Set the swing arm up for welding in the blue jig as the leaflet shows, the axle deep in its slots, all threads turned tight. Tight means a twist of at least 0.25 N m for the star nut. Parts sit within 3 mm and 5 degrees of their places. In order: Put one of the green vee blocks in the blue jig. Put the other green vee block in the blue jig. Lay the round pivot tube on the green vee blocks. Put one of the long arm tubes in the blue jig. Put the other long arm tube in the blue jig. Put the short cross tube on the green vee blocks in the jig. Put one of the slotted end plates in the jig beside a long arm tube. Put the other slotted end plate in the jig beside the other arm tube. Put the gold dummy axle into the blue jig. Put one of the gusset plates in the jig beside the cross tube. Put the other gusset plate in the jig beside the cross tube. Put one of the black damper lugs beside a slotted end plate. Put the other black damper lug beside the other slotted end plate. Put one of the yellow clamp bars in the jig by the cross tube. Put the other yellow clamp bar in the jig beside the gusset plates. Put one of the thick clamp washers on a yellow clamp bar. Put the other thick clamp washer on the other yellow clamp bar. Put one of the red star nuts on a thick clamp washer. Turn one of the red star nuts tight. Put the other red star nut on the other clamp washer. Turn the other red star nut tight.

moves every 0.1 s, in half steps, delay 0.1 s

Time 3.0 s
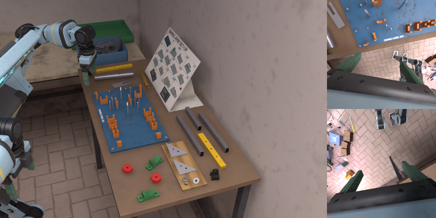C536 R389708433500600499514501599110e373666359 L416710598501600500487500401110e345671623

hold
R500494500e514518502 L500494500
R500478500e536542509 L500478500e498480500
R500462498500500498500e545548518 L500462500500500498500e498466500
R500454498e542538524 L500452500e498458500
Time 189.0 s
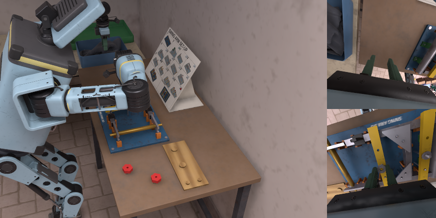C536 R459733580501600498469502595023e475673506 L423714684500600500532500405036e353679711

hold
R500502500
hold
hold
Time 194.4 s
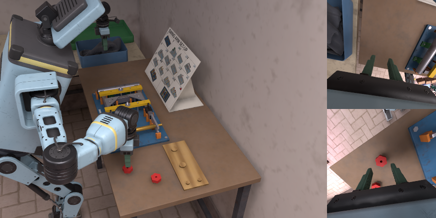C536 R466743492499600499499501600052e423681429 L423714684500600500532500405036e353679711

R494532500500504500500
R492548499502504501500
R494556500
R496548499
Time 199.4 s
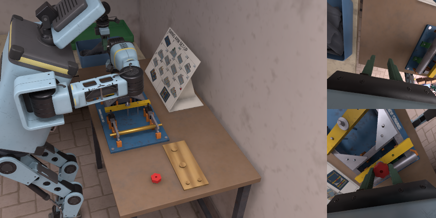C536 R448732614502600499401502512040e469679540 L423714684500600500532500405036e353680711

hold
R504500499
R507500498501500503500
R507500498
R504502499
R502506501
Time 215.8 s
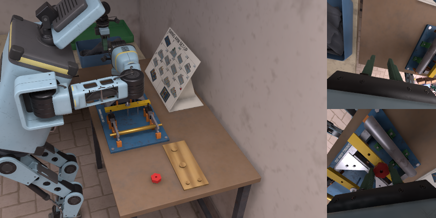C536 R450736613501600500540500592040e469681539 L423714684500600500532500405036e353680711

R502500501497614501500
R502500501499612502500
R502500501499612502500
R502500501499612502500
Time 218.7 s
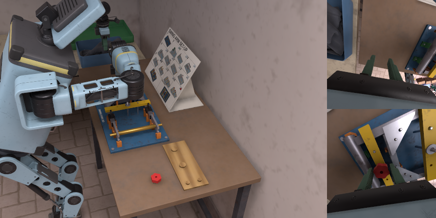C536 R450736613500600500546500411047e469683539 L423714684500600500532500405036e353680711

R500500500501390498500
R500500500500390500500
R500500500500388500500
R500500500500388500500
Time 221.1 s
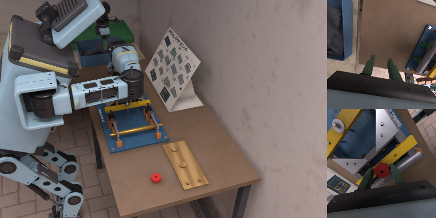C536 R449736613500600500402500520040e469681539 L423714684500600500532500405036e353680711

hold
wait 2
R503500499498546499500
R503500499498594499500
R503500499498612499500e500494500
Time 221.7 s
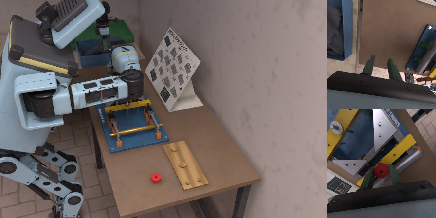C536 R449736613500600500409501541040e469682539 L423714684500600500532500405036e353680711

R503500499500612500500
R503500499500614500500
R503500499497614501500
R502500501497614501500
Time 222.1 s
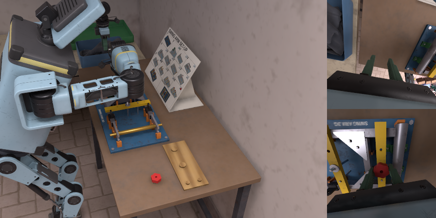C536 R449736613501600500479500598040e469681539 L423714684500600500532500405036e353680711

R502500501499614502500
R502500501500614500500
R503500499498614499500
R503500499497614501500
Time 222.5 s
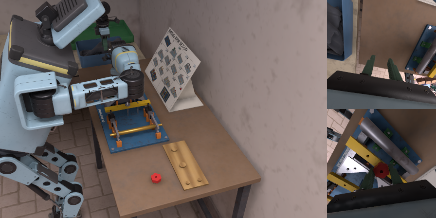C536 R449736613501600500549500587040e469682539 L423714684500600500532500405036e353680711

R502500501497614501500
R502500501497614501500
R502500501499614502500
R502500501499614502500
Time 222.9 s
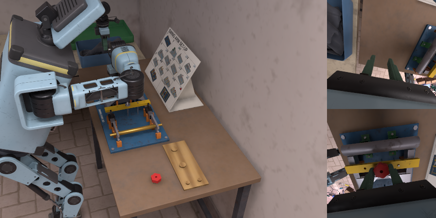C536 R449736613501600500597499522040e469682539 L423714684500600500532500405036e353680711

R502500501499612502500
R502500501499614502500
R502500501499614502500
R502500501499614502500e501496498
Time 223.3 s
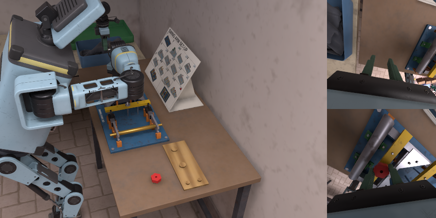C536 R449736613502600499576498435040e469682539 L422714684500600500532500405036e353680711

R502500501501614503500
R502500501501614503500
R504500501501614503500
R504500501499614502500
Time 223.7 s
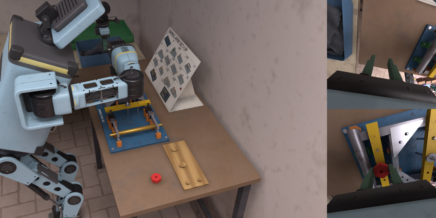C536 R449736613501600499514499401040e469682539 L423714684500600500532500405036e353680711

R504500499500614500500
R504500499500614500500
R504500499500606500510
R504500499500568500507
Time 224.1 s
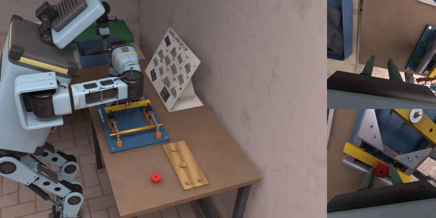C536 R449736613501600500436500423040e469683539 L422714684500600500532500405036e353680711

hold
hold
R497500501
hold
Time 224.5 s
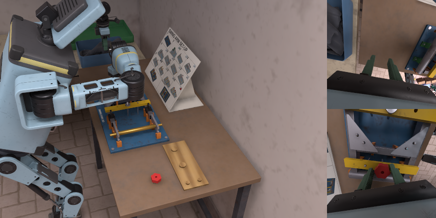C536 R450736613501600500422500437047e469683539 L423714684500600500532500405036e353680711

hold
hold
R500500500500454500500
R500500500500408500500
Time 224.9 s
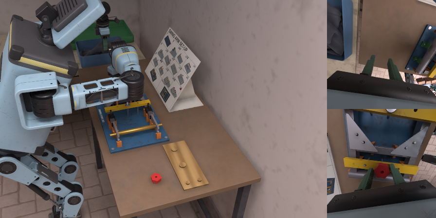C536 R450736613501600500431500428047e469683539 L423714684500600500532500405036e353680711

R500500500500390500500
R500500500500390500500
R500500500501388498500
R500500500503388499500
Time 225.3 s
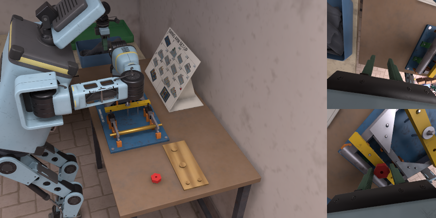C536 R450736613501600499517499401047e469683539 L423714684500600500532500405036e353680711

R500500500502388501500
R500500500500388500500
R500500500501388498500
R500500500501388498500
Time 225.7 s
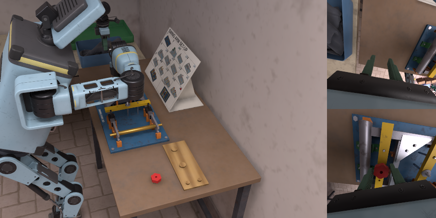C536 R450736613501600500578499438047e469683539 L423714684500600500532500405036e353680711

R500500500500390500500
R500500500500388500500
R500500500500388500500
R500500500500390500500e501492498
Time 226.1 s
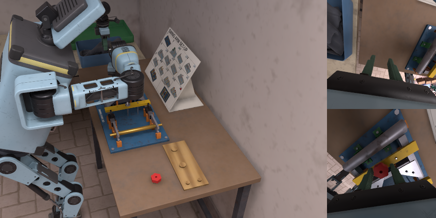C536 R450736613501600499599499516047e469682539 L423714684500600500532500405036e353680711

R500500500502390501500
R500500500503388499500
R500500500501388498500
R500500500500388500500
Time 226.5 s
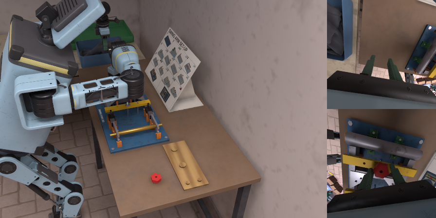C536 R450736613501600500556500583047e469681539 L423714684500600500532500405036e353680711

R500500500500388500500
R500500500500388500500
R500500500500388500500
R500500500500388500500
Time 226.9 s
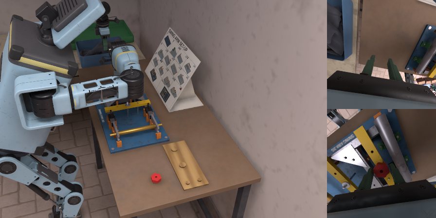C536 R450736613501600499476501597047e469681539 L423714684500600500532500405036e353680711

R500500500502390501500
R500500500503388499500
R500500500501388498500
R500500500501396498500
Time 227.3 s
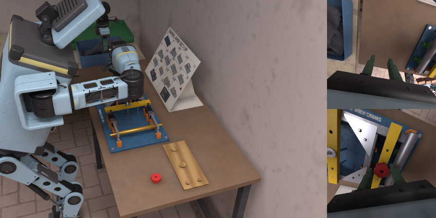C536 R450736613501600500408501539047e469682539 L423714684500600500532500405036e353680711

R500500500500436500500
R500500500500476500500
R500500500
R500500500500500500484
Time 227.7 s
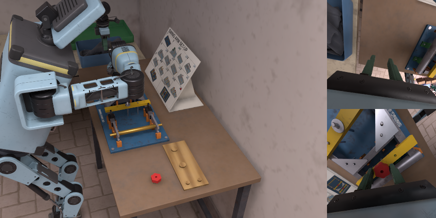C536 R450736613501600500402501520047e469682539 L423714684500600500532500405036e353680711

hold
hold
hold
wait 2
R503500499498544499500
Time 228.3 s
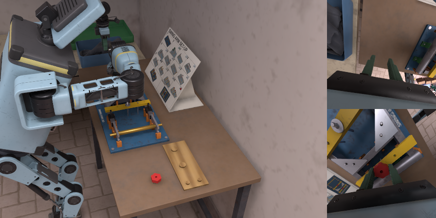C536 R449736613500600500403500523040e469682539 L423714684500600500532500405036e353680711

R503500499498586499500e500492500
R503500499498602499500
R503500499500604500500
R503500499500606500500
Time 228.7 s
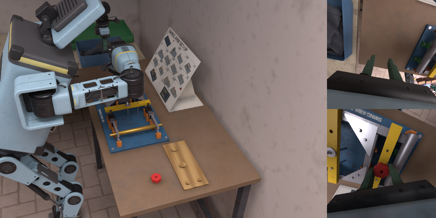C536 R449736613501600500444501583040e469681539 L423714684500600500532500405036e353680711

R503500499497606501500
R502500501499604502500
R502500501500604500500
R502500501498606499500
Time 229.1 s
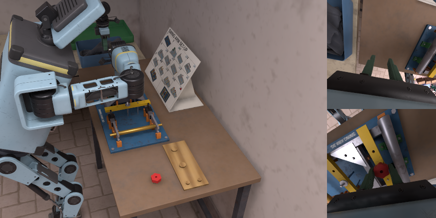C536 R449736613501600500508500600040e469681539 L423714684500600500532500405036e353680711

R502500501497606501500
R502500501499604502500
R502500501499606502500
R502500501497604501500
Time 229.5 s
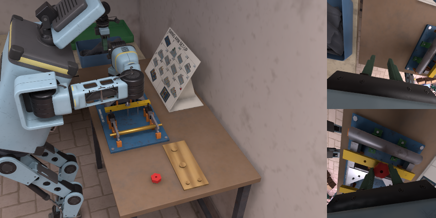C536 R449736613501600500575499566040e469682539 L423714684500600500532500405036e353680711

R502500501497604501500
R502500501499604502500
R502500501499606502500
R502500501499606502500
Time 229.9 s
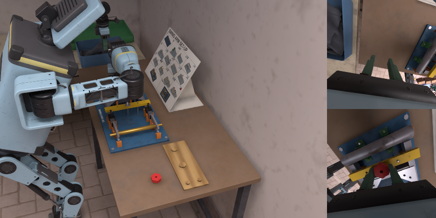C536 R449736613501600500600499495040e469682539 L422714684500600500532500405036e353680711

R502500501499606502500
R502500501499606502500
R502500501499602502500
R504500501499586502500
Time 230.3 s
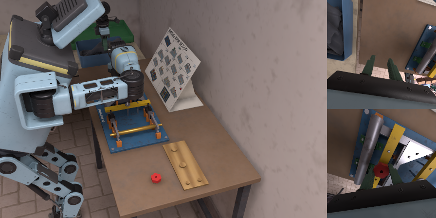C536 R449736613501600499569498427040e469682539 L423714684500600500532500405036e353680711

R504500501501568503500
R504500501502560501500
R504500501500558500500
R504500501500560500500
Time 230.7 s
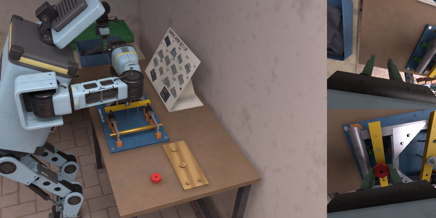C536 R449736613501600499529499404040e469683539 L422714684500600500532500405036e353680711

R504500501500560500500
R504500499500560500500
R504500499500560500500
R504500499500562500500
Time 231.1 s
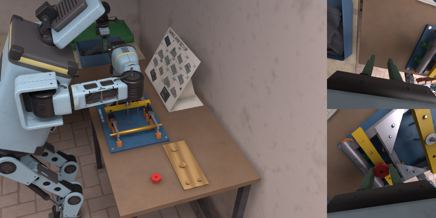C536 R449736613501600499488499401040e469683539 L422714684500600500532500405036e353680711

R504500499500558500500e501494498
R502500501500538500500
hold
R497500501
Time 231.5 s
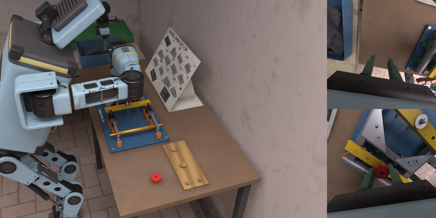C536 R450736613501600499462500407039e469683539 L423714684500600500532500405036e353679711

hold
R497500501500504500500
R497500501500516500500
R499500502500530500500
R499500502500538500500
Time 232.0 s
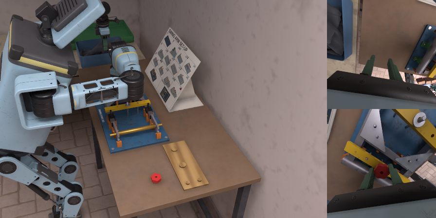C536 R450736613501600499452500412039e469683539 L423714684500600500532500405036e353679711

R501500503502538501500
R501500503502526501500
hold
hold
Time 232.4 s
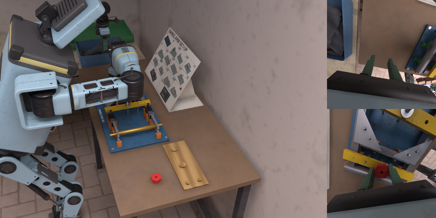C536 R450736613501600499439500421039e469683539 L423714684500600500532500405036e353679711

R501500503500502500510
R501498503500500500500
R499486502
R499468497500498500500
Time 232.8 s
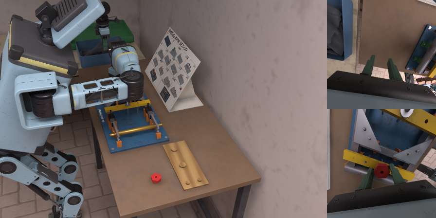C536 R450736613501600499439500421049e469682539 L423714684500600500532500405036e353679711

R502442488500490500500
R509428471500480500500
R522440440500454500500
R534462406500428500504
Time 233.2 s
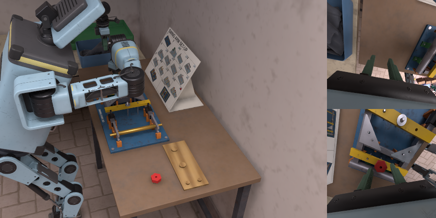C536 R452722607501600500454500411049e472676533 L422714684500600500532500405036e353679711

R541484385500414500500
R543494379500408500500
R541500379500408500500
R541500379498408499500
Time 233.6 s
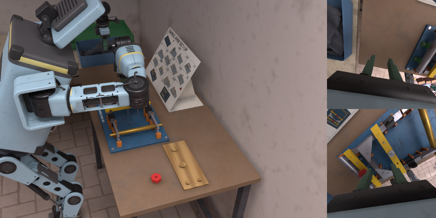C536 R459720585500600500510500401053e476678507 L423714684500600500532500405036e353679711

R543502379498408499500
R542500383498410499500e480506380
R539500386498412499500e471502381
R537498390500414500500
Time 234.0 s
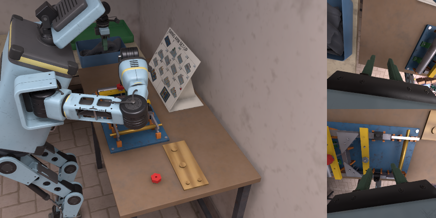C536 R468720559500600500570500429053e471679481 L423714684500600500532500405036e353680711

R539500393500416500500
R539500393498418499500
R536500396498420499500
R535500398500420500500
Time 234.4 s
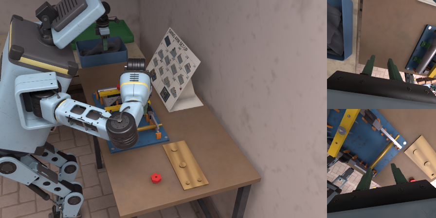C536 R476720536500600499598500482053e461681460 L423714684500600500532500405036e353680711

R535498398500420500500
R535498398498422499500e443496435
R536498400499422497500e444492444
R536500402501422498500e444492451
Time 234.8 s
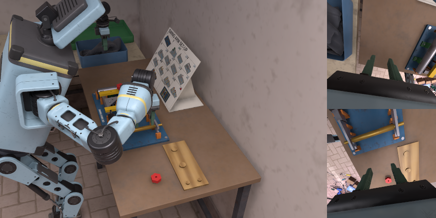C536 R484719511500600499589501546053e448681445 L423714684500600500532500405036e353680711

R536498400500422500500
R535506398500422500500
R534530400498422499500
R533556412498430499500
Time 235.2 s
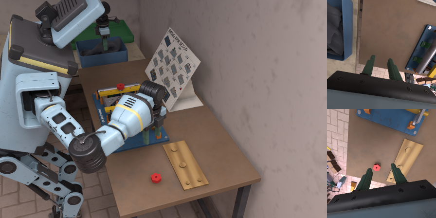C536 R491721492499600500556500583053e437681437 L423714684500600500532500405036e353679711

R523586440498452499500
R512596468500474500500
R506578487500488500500
R503550499
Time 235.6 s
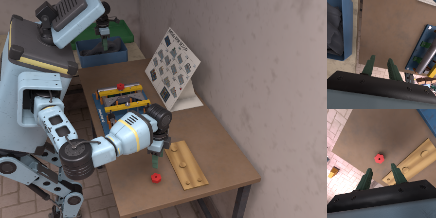C536 R495740480498600499527501596053e434683435 L423714684500600500532500405036e353679711

R499524502
R499510502
hold
R500502500
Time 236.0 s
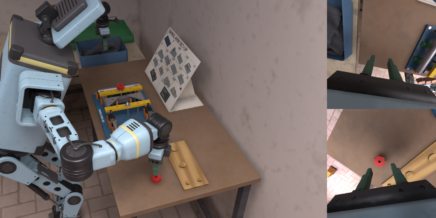C536 R495743480499600499527501596053e434684435 L423714684500600500532500405036e353679711

hold
hold
R494514498
R491530495
R491548495
